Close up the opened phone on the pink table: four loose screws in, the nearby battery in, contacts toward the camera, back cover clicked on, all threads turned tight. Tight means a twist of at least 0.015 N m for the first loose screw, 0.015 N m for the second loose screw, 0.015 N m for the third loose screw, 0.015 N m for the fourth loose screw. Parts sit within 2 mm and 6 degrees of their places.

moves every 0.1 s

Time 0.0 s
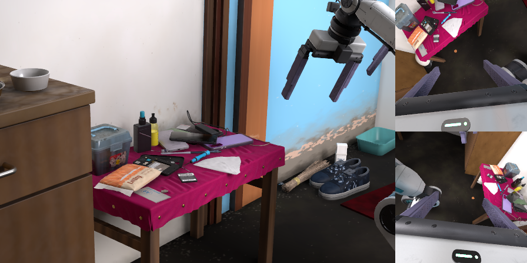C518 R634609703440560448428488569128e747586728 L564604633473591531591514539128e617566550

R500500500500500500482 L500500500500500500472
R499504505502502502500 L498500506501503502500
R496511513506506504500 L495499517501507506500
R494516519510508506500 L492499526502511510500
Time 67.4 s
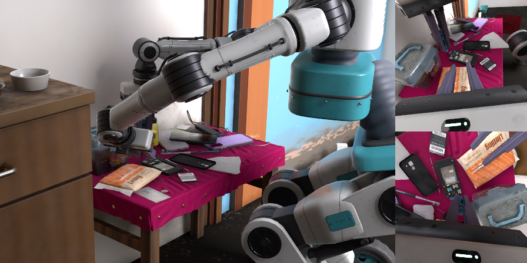C518 R459657695496600498403496477013e532591722 L464655667526557578595500468030e489576568

R501503501498559498500
R501502501499552499500
R502498501500512499500
R502494500501469500500e498494509
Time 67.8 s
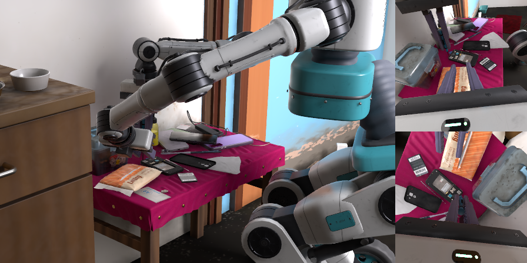C518 R460657695497600499401497516013e533593719 L464655667526557578595500468030e490576568

R500494500501450501500
R500497500501447501500
R500500500501447500500
R500500501502446500500
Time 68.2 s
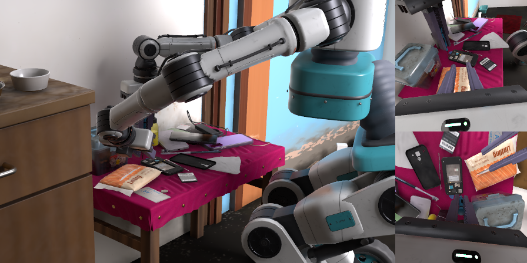C518 R460656696497600498420497440013e532590723 L464655667526557578595500468030e489576568

R500500501502446501500
R500500500501446501500
R500500500501446501500e497491507
R500499500502450501500
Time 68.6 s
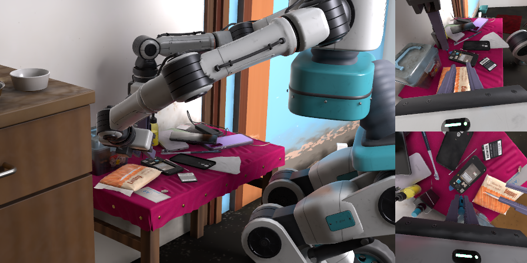C518 R460656696497600498489498401013e531587726 L463655667526557578595500468030e489576568

R501500500501469500500
R500500500500489500500
hold
hold
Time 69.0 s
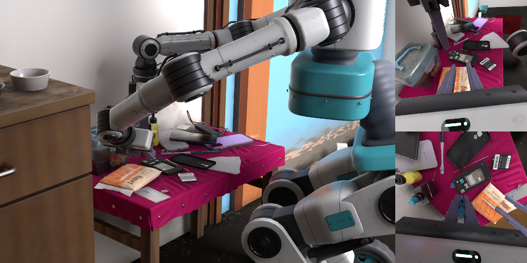C518 R460655696497600498508499400013e531586726 L464655667526557578595500468030e490576568

R500503500
R499505500
R499507499
R500507499500504500500
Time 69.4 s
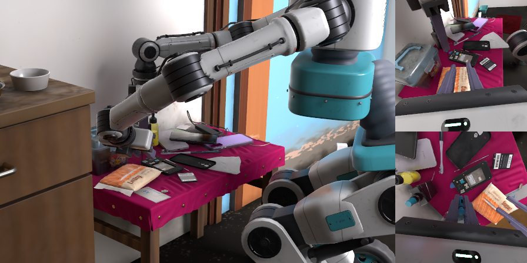C518 R459657695497600498507499400013e531586726 L464655667526557578595500468030e490576568

R500505500500522500500
R500506500499542499500
R501506500498551499500
R501506500498553500500
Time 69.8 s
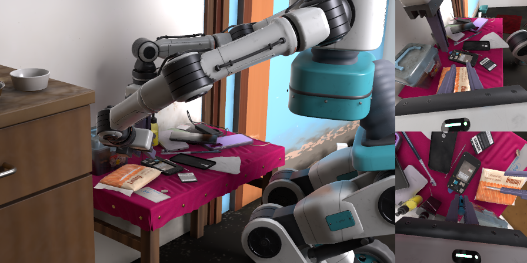C518 R459657695497600499448497414013e531588723 L464655667526557578595500468030e490576568

R501505499498553499500e503507497
R500505499498553499500e502505496
R500505499497553499500
R500505499497553500500
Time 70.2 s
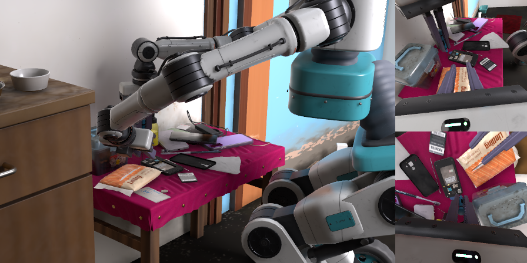C518 R459657696497600499403497477013e532590721 L464655667526557578595500468030e489576568

R500505498498553500500
R500505498498549500500
R500505499498531500500
R500505499499508500500
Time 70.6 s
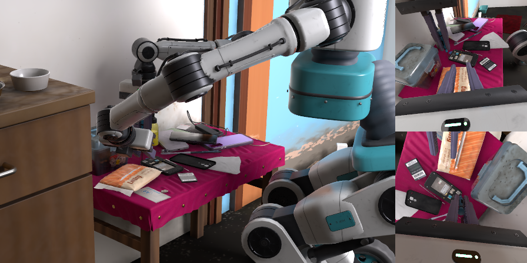C518 R459657695497600499405497532013e532592719 L464655667526557578595500468030e489576568

R501504499500478500500
R501502500501455501500e499495510
R501498500501449501500
R501494500501450500500
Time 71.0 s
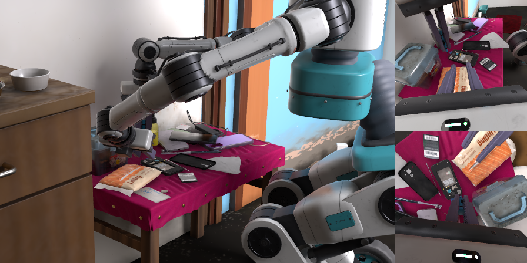C518 R459657695496600499404496471013e532591722 L463655667526557578595500468030e490576568

R501494500501451500500
R501497501501456500500
R501500501501473500500
R500500500500490500500
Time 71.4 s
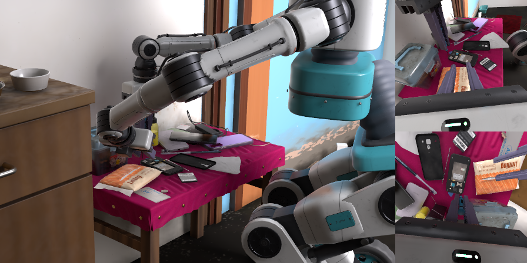C518 R460656695497600499432497427013e531588724 L464655667526557578595500468030e489576568

hold
hold
R500502500
R500505500
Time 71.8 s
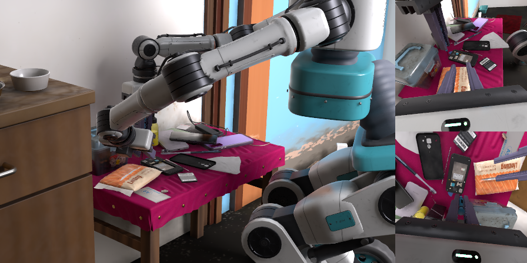C518 R459656695497600498432497427013e531588724 L464655667526557578595500468030e490576568

R500508500
R500508500501504501500
R500505500500523500500
R499506500499544500500
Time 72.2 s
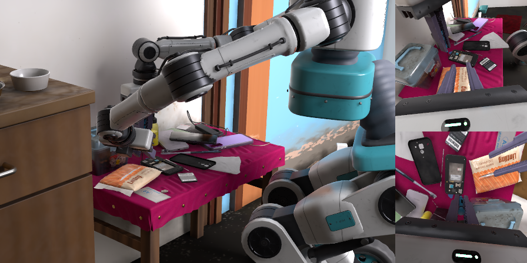C518 R459657695497600499417497445013e532589722 L464655667526557578595500468030e490576568

R499506500498553500500e502506495
R499505500498555500500e502506496
R499506500498555500500
R499506500498551500500
